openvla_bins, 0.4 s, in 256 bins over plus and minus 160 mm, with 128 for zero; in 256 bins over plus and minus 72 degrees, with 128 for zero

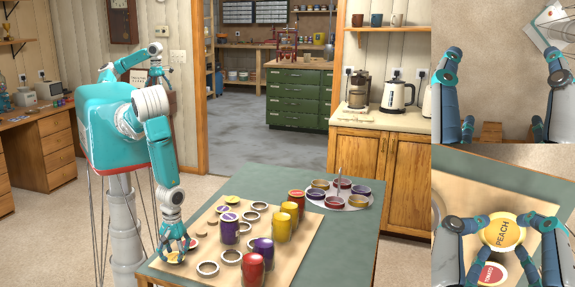R -133 359 1331, 3 95 32, -56 -25 79, 51, tips 0 -32 122, 32 0 123, 0 32 122, -34 0 122. L -311 -291 2223, 3 95 33, 44 28 -85, 126, tips 0 73 123, 73 0 123, 0 -73 123, -73 0 123. Base. Camera 1645, -3 -94 -33

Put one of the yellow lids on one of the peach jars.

128 123 126 128 128 128 73 128 129 127 128 128 128 128 128 128 128 128 128 128 128 128 128 128 128 255 128 128 128 128 128 128 128 128 128 128 128 128 128 128 128
